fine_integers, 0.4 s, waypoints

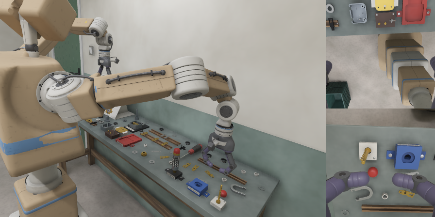R 426 -510 144, -1 1 -100, 0 100 1, 27, tips 0 -22 130, 0 22 131. L 400 204 327, 0 0 -100, 0 -100 0, 126, tips 0 75 146, 0 -74 147. Base. Camera -167 -772 569, 70 64 -32, 69 -72 7
42557,-50955,14418,-3,-31333,-120,2652,0,-2159,13014,0,2153,13086,39987,20405,32669,-31404,10,16,12610,0,7457,14601,0,-7403,14656,0,0,0

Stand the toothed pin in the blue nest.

43338,-53827,13151,-8,-31395,9,2628,0,-2133,13019,0,2156,13104,39991,20421,32676,-31414,6,29,12610,0,7457,14601,0,-7403,14656,-2,2,4
